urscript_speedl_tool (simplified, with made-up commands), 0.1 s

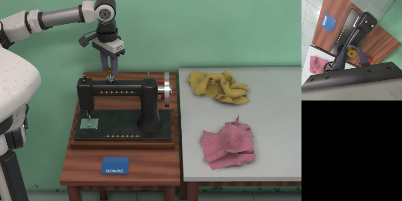R -156 935 1413, -1 100 0, -70 0 72, 36. Camera 1212, -1 60 80, 100 2 0

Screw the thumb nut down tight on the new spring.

speedl(in_tool([-0.003, 0.009, -0.001, 0.01, 0.01, -2.07]), a=5)
rq_move(172)
